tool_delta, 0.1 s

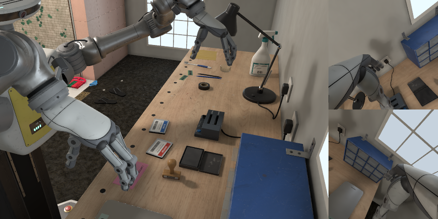R -116 363 384, 0 100 0, 95 0 -31, 104, tips 9 -10 133, 25 112 135, 7 113 135, -11 113 131. L 154 336 861, 0 100 0, -95 0 31, 104, tips 9 10 133, 25 -112 135, 6 -113 135, -11 -113 131. Camera 1585, 0 53 85, 100 0 0

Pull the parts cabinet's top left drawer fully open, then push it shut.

hold
